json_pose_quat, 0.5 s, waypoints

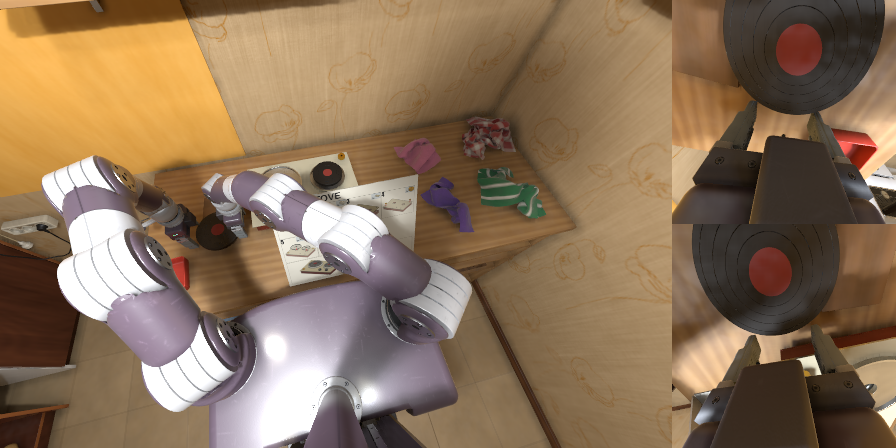R 484 200 58, 9 5 -99, 100 0 9, 74. L 485 361 53, 6 1 -100, -100 -1 -6, 74. Base. Camera 8 -12 829, 46 -11 -88, -23 -97 0
{"right": {"position": [0.484, 0.200, 0.058], "rotation": [0.013, 0.706, 0.706, 0.048], "gripper": 0.074}, "left": {"position": [0.485, 0.361, 0.053], "rotation": [0.023, -0.710, 0.703, -0.016], "gripper": 0.074}, "base": [0.000, 0.000, 0.000]}

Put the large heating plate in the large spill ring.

{"right": {"position": [0.483, 0.209, 0.052], "rotation": [0.014, 0.706, 0.706, 0.051]}, "left": {"position": [0.484, 0.354, 0.049], "rotation": [0.025, -0.710, 0.703, -0.017]}}
